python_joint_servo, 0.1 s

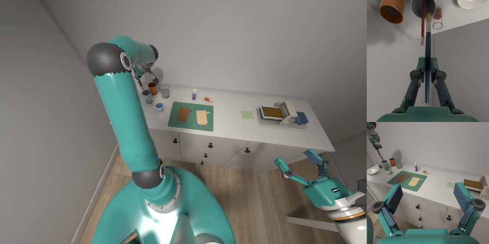R joints 5 12 131 89 57 32, 451 -50 312, 39 91 -14, 92 -39 2, 96. L joints 50 12 93 -63 51 92, 264 720 229, -20 62 -76, -95 -30 1, 10. Torso joints 528. Camera 102 56 691, 33 44 -84, 80 -60 0
right.servo_j([0.090, 0.201, 2.295, 1.553, 0.996, 0.562])
right.gripper.move(0.096)
left.servo_j([0.877, 0.217, 1.616, -1.103, 0.887, 1.599])
left.gripper.move(0.010)
torso.move(0.528)

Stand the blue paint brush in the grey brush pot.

left.servo_j([0.910, 0.272, 1.655, -1.184, 0.817, 1.700])
left.gripper.move(0.000)
